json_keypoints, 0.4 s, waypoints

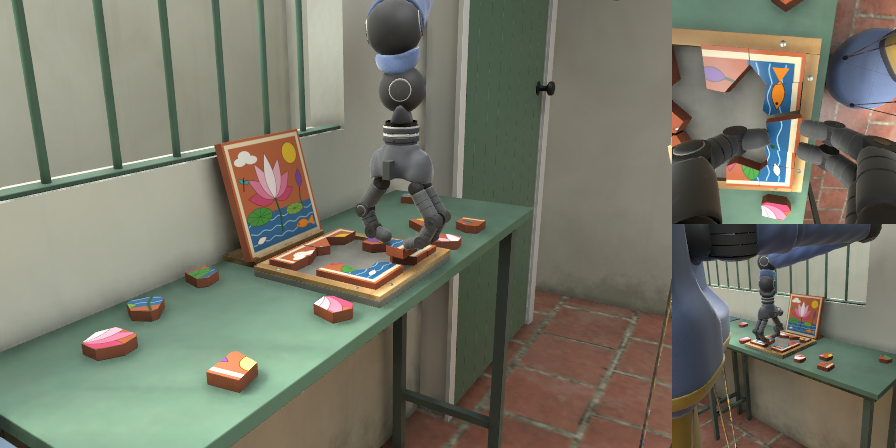R 567 -262 858, 0 1 -100, -77 63 0, 33, tips 0 -29 159, 15 27 160, -15 26 160. Base. Camera 753 712 1189, -7 -96 -28, -100 8 -2
{"arm": {"points": [566.8, -263.4, 978.3, 588.0, -279.2, 858.3, 546.8, -245.4, 858.4], "thumb": [0.0, -29.2, 158.7], "index": [15.2, 26.9, 160.1], "middle": [-15.2, 26.3, 160.1]}, "base": [0.0, 0.0, 0.000]}

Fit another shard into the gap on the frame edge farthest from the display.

{"arm": {"points": [570.2, -263.2, 971.1, 582.6, -273.9, 850.7, 552.4, -250.0, 851.6], "thumb": [0.0, -21.5, 155.4], "index": [15.2, 20.8, 157.9], "middle": [-15.2, 20.3, 157.8]}}
